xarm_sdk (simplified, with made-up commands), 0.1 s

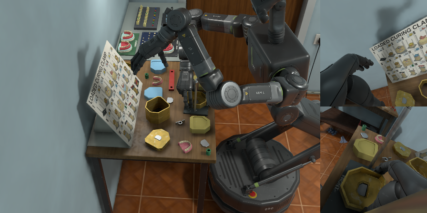R 391 -37 31, -18 12 -98, 42 91 3, 88, tips 14 -6 124, 23 95 126, 6 97 126, -10 43 56, -22 42 51. L 596 129 385, 0 0 -100, -100 0 0, 96, tips 15 12 123, 21 -106 124, 4 -106 125, -13 -107 122, -28 -104 102. Base. Camera 698 1188 1219, -9 -71 -70, -99 15 -3
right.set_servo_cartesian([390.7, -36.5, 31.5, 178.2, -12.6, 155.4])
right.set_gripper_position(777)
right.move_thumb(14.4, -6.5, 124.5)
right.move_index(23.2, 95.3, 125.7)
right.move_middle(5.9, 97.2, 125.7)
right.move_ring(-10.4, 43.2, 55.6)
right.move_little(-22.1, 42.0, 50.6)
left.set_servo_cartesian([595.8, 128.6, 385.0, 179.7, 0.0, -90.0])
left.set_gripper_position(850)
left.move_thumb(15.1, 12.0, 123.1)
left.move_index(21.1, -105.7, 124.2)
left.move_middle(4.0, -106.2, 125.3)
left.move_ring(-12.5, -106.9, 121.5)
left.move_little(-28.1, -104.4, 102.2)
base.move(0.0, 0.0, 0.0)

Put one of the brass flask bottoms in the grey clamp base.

right.set_servo_cartesian([390.5, -36.4, 29.5, 178.3, -12.6, 155.5])
right.set_gripper_position(643)
right.move_thumb(15.8, 31.0, 125.9)
right.move_index(22.6, 73.3, 125.7)
right.move_middle(5.8, 74.7, 124.3)
right.move_ring(-10.6, 43.5, 55.5)
right.move_little(-21.7, 41.9, 50.5)
left.set_servo_cartesian([595.7, 128.7, 385.0, 179.7, 0.0, -90.0])
